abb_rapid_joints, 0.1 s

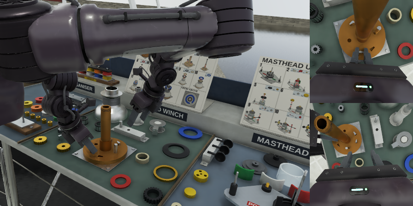R joints 104 52 -117 103 -50 17 -118, 497 -153 134, 5 42 -91, 99 -13 0, 57. L joints 83 9 -115 112 -61 -45 -15, 384 -49 35, 46 -18 -87, -38 -93 -1, 15. Torso joints 801. Base. Camera -148 -561 501, 82 44 -37, 50 -86 8
T_ROB_R: MoveAbsJ [103.9,51.7,-117.4,103.5,-50.1,17.1,-118.0], vmax, fine, tool0;
T_ROB_R: g_MoveTo 56.6;
T_ROB_L: MoveAbsJ [82.9,8.8,-114.8,111.6,-60.8,-45.3,-14.9], vmax, fine, tool0;
T_ROB_L: g_MoveTo 14.8;
Set_torso [800.9];
Set_base [0.0,0.0,0.0];

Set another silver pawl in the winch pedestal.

T_ROB_L: MoveAbsJ [83.0,8.8,-114.7,111.5,-61.1,-45.1,-14.8], vmax, fine, tool0;
T_ROB_L: g_MoveTo 24.8;
Set_base [-0.1,0.0,0.0];
